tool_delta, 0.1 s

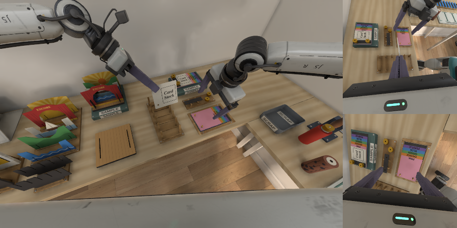R 159 400 350, -9 96 27, 40 28 -87, 122. L -60 304 340, 61 79 2, 37 -26 -89, 1. Base. Head -2 54. Camera 504, 0 81 59, 100 0 0

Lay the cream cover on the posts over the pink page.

R489480471515497498500 L522495499488502488499 B500500500
